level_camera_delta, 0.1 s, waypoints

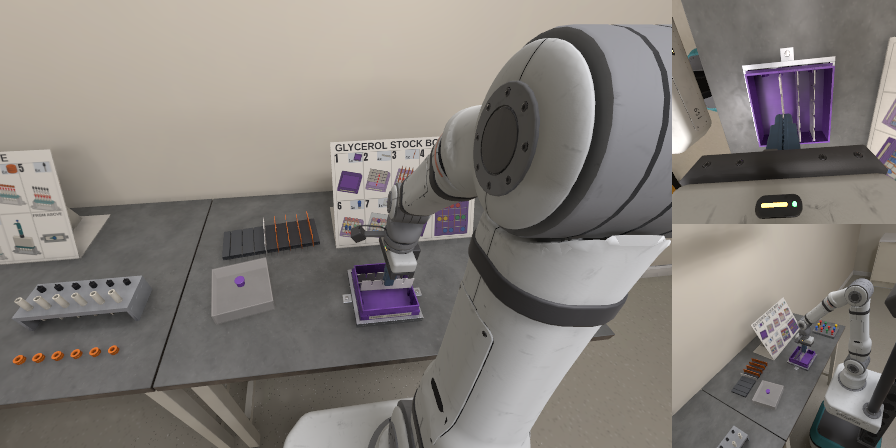R 122 551 403, -5 100 -1, -11 1 99, 0. Base. Camera 1439, 0 68 73, 100 0 0

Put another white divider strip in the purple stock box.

R500507500500501501500
